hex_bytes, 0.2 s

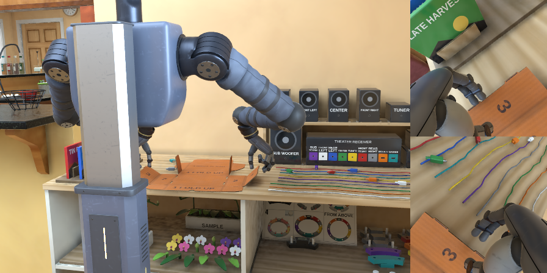R 197 412 1645, -20 97 13, 98 20 -1, 33, tips 15 23 124, 24 71 125, 6 72 126, -10 40 66, -21 39 59. L -262 411 1723, 23 97 5, 93 -21 -32, 34, tips 15 -22 124, 24 -71 125, 7 -71 125, -10 -40 66, -22 -39 59. Base. Camera 479, 0 17 99, 100 3 0

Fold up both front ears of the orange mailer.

5B46EF7B795C78674AA758008008008008008008008008008008008008008008005BC9167B66987968C0A5E800800800800800800800800800800800800800800800800800800
